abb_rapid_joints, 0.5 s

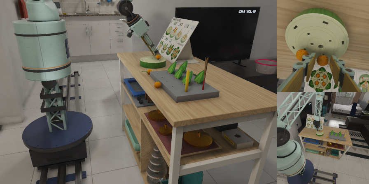R joints 21 52 139 -18 -46 -5, 686 -174 814, 58 1 -81, -1 100 1, 43. Torso joints 167. Camera 218 -1436 1119, 25 88 -40, 96 -27 0
MoveAbsJ [21.3,52.0,139.1,-18.1,-45.9,-5.1], vmax, fine, tool0;
g_MoveTo 42.9;
Set_torso [166.7];

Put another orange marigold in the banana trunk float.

MoveAbsJ [23.1,46.8,141.1,-18.0,-41.7,-6.3], vmax, fine, tool0;
g_MoveTo 43.0;
